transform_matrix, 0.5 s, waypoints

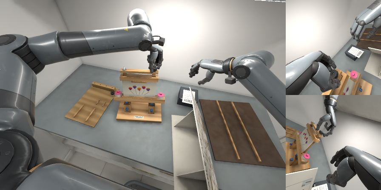R 623 -95 298, 15 21 -97, 58 77 26, 34, tips 17 22 123, 26 72 125, 6 73 125, -15 72 121. L 605 111 327, -18 -5 -98, -95 28 16, 35, tips 17 -21 124, 26 -73 125, 6 -72 125, -13 -40 65. Base. Head 17 49. Camera 124 23 684, 63 19 -75, 29 -96 0
right matrix: -0.801 0.579 0.152 0.623 0.599 0.773 0.211 -0.095 0.005 0.260 -0.966 0.298; gripper: 0.034; thumb: 0.017 0.022 0.123; index: 0.026 0.072 0.125; middle: 0.006 0.073 0.125; ring: -0.015 0.072 0.121
left matrix: -0.270 -0.946 -0.181 0.605 -0.958 0.283 -0.046 0.111 0.095 0.161 -0.982 0.327; gripper: 0.035; thumb: 0.017 -0.021 0.124; index: 0.026 -0.073 0.125; middle: 0.006 -0.072 0.125; ring: -0.013 -0.040 0.065
base: 0.000 0.000 0.000
head: 0.296 0.855

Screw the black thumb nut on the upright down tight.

right matrix: -0.801 0.579 0.152 0.624 0.599 0.772 0.211 -0.095 0.005 0.260 -0.966 0.297; thumb: 0.017 0.021 0.123
left matrix: 0.322 -0.929 -0.181 0.606 -0.947 -0.319 -0.048 0.107 -0.014 0.187 -0.982 0.326; gripper: 0.018; thumb: 0.017 -0.031 0.123; index: 0.025 -0.061 0.124; middle: 0.006 -0.063 0.124; ring: -0.013 -0.040 0.067
